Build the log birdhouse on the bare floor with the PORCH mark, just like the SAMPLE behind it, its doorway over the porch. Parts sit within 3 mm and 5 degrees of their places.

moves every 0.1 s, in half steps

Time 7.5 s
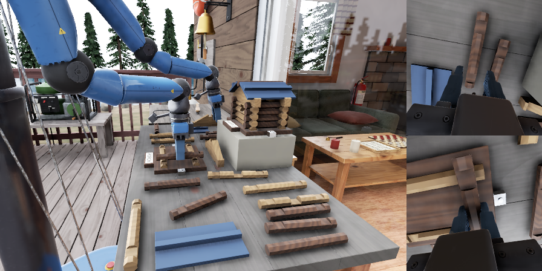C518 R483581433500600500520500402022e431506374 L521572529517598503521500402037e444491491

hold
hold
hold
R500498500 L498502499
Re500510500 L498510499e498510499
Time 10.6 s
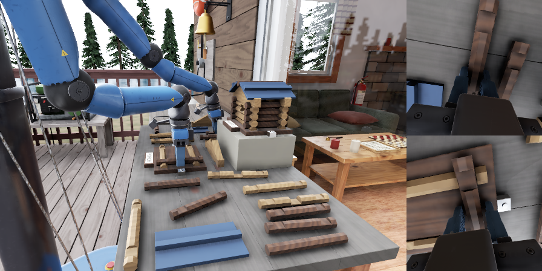C518 R483587433500600500520500402036e431516373 L521589529517598503521500402022e448496493

R498476499 L500478500
R502458499 L497460497
R520458489501500498500 L480454482
R539468478 L463460463
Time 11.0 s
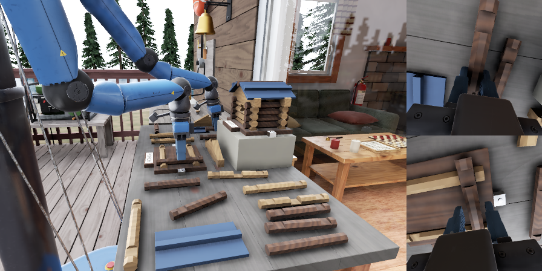C518 R485580432501600501520501402036e430516372 L519582528517598503521500402022e442501489

R559478469499500496500 L446468448
R575484463500500494500 L435474436501500498500
R587492458502500494500 L427482426
R594496454502500494500 L422488422
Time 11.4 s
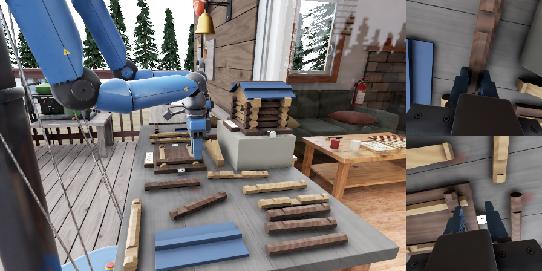C518 R498576426504600501520500402036e436515373 L508577516518598504521500402022e423513478

R597500450500500494500 L423492420500500500500
R599504449500500492500 L423494418
R601506449500500492500 L426500415498498499500
R601508449500500492500 L427504413
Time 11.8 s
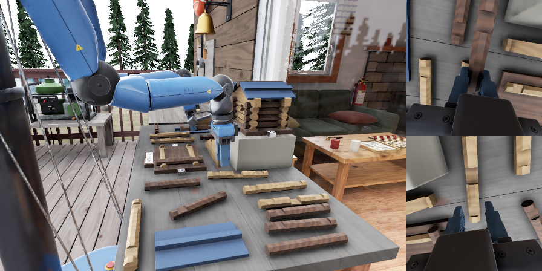C518 R522577413509600502520500402036e447512374 L489575496519598504521500402022e403517467

R599510451500500492500 L433508413500500500500
R594510452500500492500 L439512414
R589510456502500492500 L446516418
R580510460502500494500 L452520426498502501500
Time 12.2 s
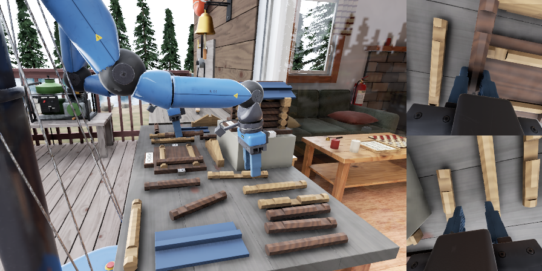C518 R543579403514599503521500402036e461506374 L476577478519598505521501402022e385517463

R565508466500500494500 L461520437497502503500
R550506477 L472518451
R528502489 L485510473
R509500496501500498500
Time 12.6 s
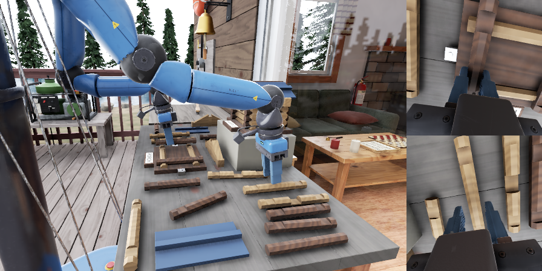C518 R554581397516599503521500402036e471500374 L470580467518598504521500402022e379516465

L498500499
hold
hold
hold
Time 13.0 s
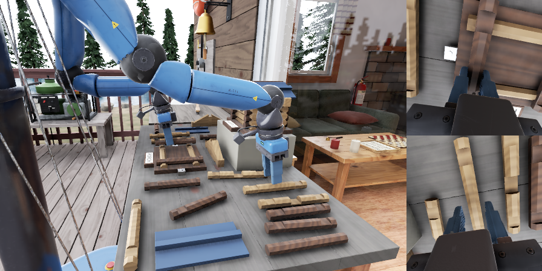C518 R554581397517598504521500402036e471500374 L469581467518598504521500402022e379516465

L501498498
L502498499
hold
hold
hold
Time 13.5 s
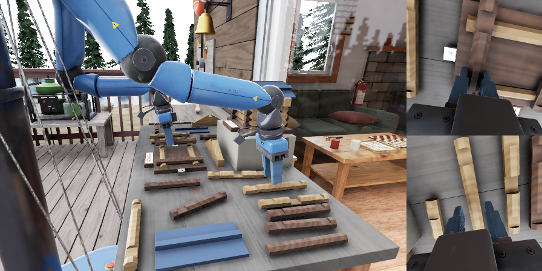C518 R554581397517598504521500402036e471500374 L470580467517598504521500402022e380516465

R500512500 L499508498
R499524502 L499516498
R499530502 L500516500
R500530500 L500514500
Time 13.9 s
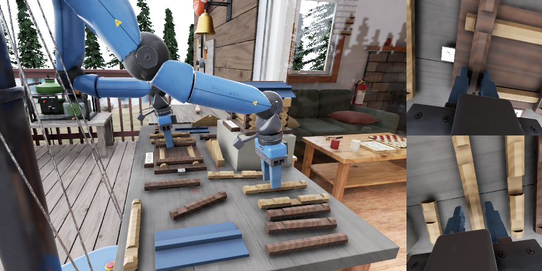C518 R554585397517599504521500402036e473498375 L469583467517598504521500402022e380516465

R500524500 L500514500
R498516499500500500464 L500512500500500500514
R498508499 L500506500
hold
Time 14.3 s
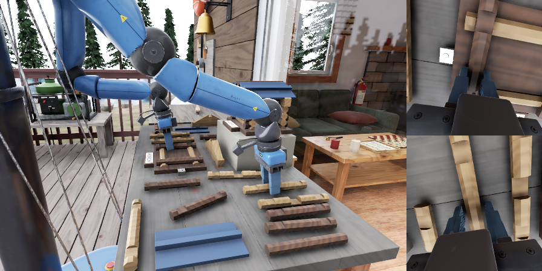C518 R554589397517599504521500402036e475496375 L470586467517598504521500402022e380516465

hold
hold
hold
hold
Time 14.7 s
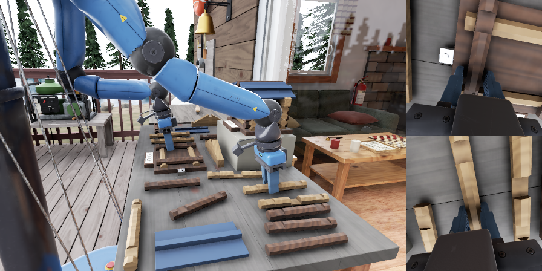C518 R554590397517599504521500402022e475497375 L470586467517598504521500402036e380516465

hold
R500496500 L498496499
R502478501 L498478499
R498458499500498500500 L500458500
R474454495500490500500 L498458506499500502500
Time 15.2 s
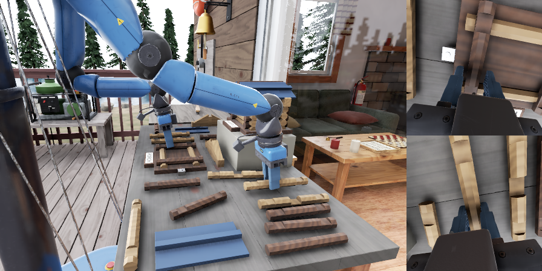C518 R554585397517599504521500402022e472499374 L470581467517598504521500402036e379516465

R447460489498482501500 L496468513
R422466489498472501500 L496476522499500504500
R407472491498464501500 L497484526
R397478496497458503500 L496490530501500504500
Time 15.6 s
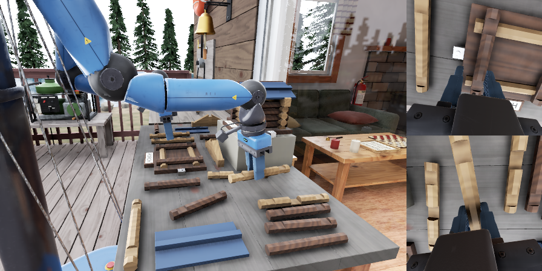C518 R539577395516599505540499408022e453510369 L469575471515599503521499402036e380516464

R393482505497454503500 L495496534500500506500
R391486519499448504500 L494500536498500508500
R395490535499444504500 L494504538498500506500
R405494557501442502500 L495506540500500506500
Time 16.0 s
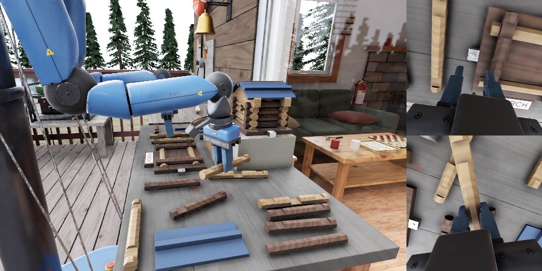C518 R518574398512599508568498426022e434516365 L468575478511599502521499402036e383517462

R416496576501442502500 L495508540500500508500
R432500593502440501500 L496510538498500506500
R449502602504440501500 L494512538498500506500
R462506608504442501500 L494512538500500506500
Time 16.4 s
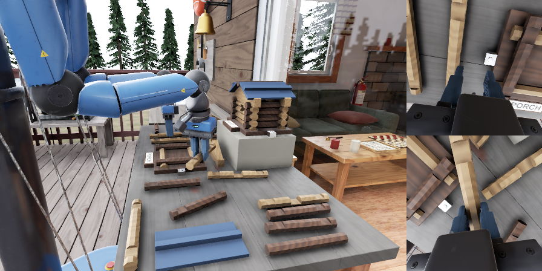C518 R500573418506599514595499468022e430517366 L466578487506600500521499402036e387517462

R469508612504444501500 L495512534500500506500
R476512609504448501500 L496510530500500506500
R481514605504452501500 L496510528
R486514587504460501500 L497508524499500504500
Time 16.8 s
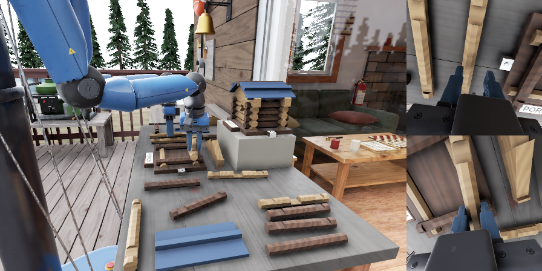C518 R495575438500599516600500503022e437514377 L465580494502600500520500402036e391518463

R490512566502470501500 L498506516
R494506536502484501500 L498504508
hold
hold
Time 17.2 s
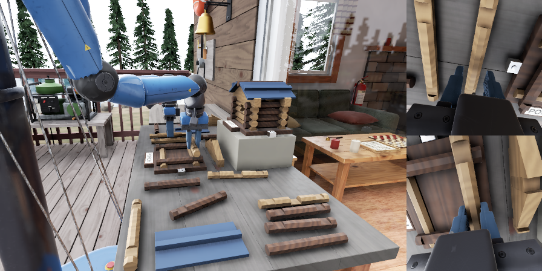C518 R493578450496598517598500521022e441512382 L465581497500600500521500402036e392518463

hold
R501508498498500499500 L501510498
R501516498 L500524500
R500516500 L500532500
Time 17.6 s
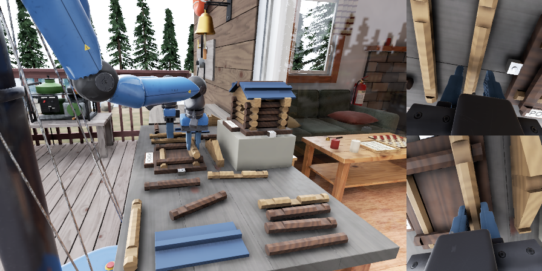C518 R493579450496599516598500521022e441512383 L465583497500600500520500402036e392518463

R500516500501500498500 L500532500
R500514500 L500524500
R500510500500500500514 L498516499500500500464
R500506500 L498508499
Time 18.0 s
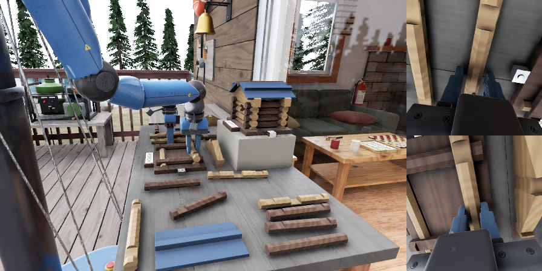C518 R493582450497599516598500521022e441512383 L465589497500600500521500402036e393518463

hold
L500500500
hold
R500498500
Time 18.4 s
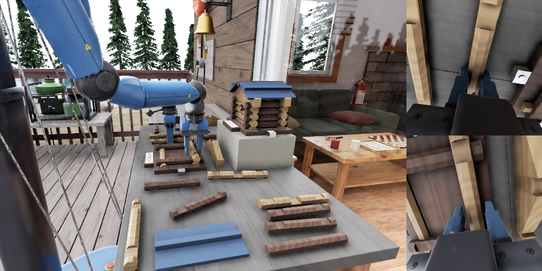C518 R493583450497599516598500521036e441512383 L465590497500600500521500402022e393518463

R500494500 L500496500
R500478500 L500478500
R504462495500502500500 L501458498500502500500
R526464468499512504500 L501450488500510500500
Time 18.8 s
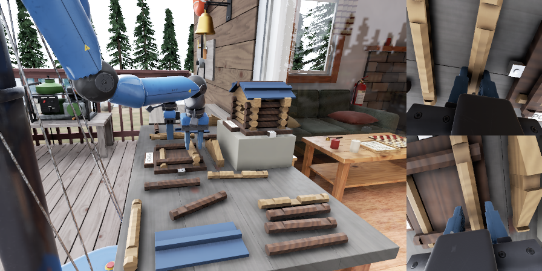C518 R495577449497599516598500519036e441512382 L465584496500600500519500402022e392518463

R551476437498522508500 L500452477501520498500
R568486421498530508500 L500458469501532498500
R571492416497538503500 L501462461501540498500
R572500414498546499500 L500468454501544498500
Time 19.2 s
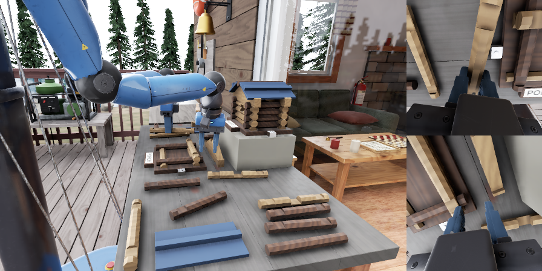C518 R509574431497599516600504493036e445512378 L465574489502600500493501400022e389517462

R574506413499550498500 L499474450498550499500
R572506412499554496500 L499484446498554499500
R572506412499556496500 L500490442500556500500
R572508412499558496500 L498498441502558501500
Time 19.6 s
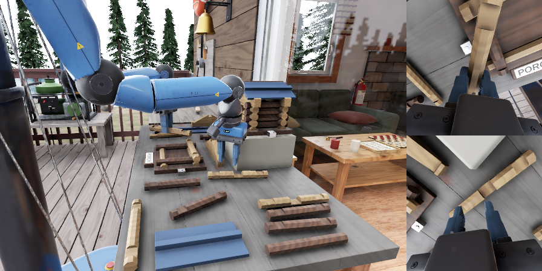C518 R525576412506599515589502454036e448512372 L465571476502600500453501412022e385517463

R574510413499558496500 L500502442500558500500
R574510413499558496500 L500506442499558502500
R572508412499558498500 L500510442499556502500
R570506412499556498500 L499512444499554502500
